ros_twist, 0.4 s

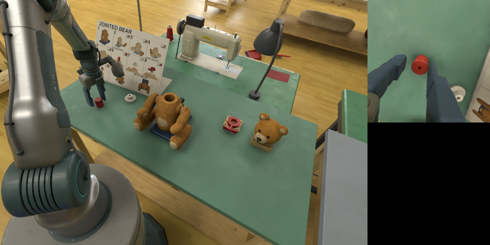R 540 194 900, 0 -1 -100, 87 -49 0, 50. Base. Camera -94 -281 1551, 65 6 -75, 17 -98 6

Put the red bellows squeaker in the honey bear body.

twist: {linear: {x: -0.001, y: 0.000, z: -0.002}, angular: {x: -0.01, y: -0.01, z: 0.00}}
gripper: {position: 0.010}
cmd_vel: {linear: {x: 0.000, y: 0.000}, angular: {z: 0.000}}
